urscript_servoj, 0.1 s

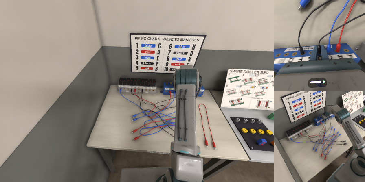R joints 9 56 -19 68 24 48 -28, 715 -220 52, 20 -2 -98, 11 99 0, 12. Torso joints 508. Base. Camera 8 148 707, 75 -2 -66, -2 -100 0
servoj([0.1650, 0.9755, -0.3273, 1.1897, 0.4271, 0.8386, -0.4824])
rq_move(227)
set_torso([0.508])
set_base([0.000, 0.000, 0.0000])

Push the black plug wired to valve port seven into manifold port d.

servoj([0.1635, 0.9761, -0.3302, 1.1886, 0.4236, 0.8476, -0.4795])
rq_move(192)
